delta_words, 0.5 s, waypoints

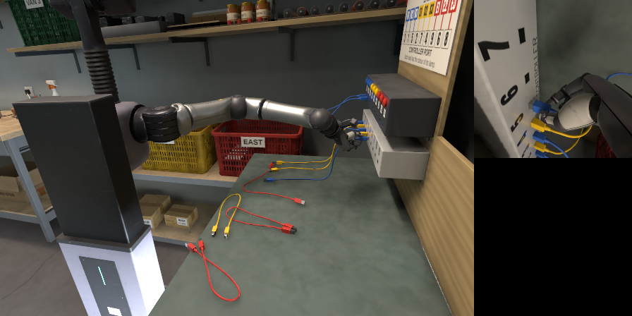R 409 338 908, 89 0 46, 0 100 0, 1, tips 13 31 104, 13 52 105, 5 36 63, -8 34 55. Base. Camera 521, -3 39 92, 100 7 0

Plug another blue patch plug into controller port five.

R right 1 close 1t505534479i508463477m500500495r500500496 B500500500
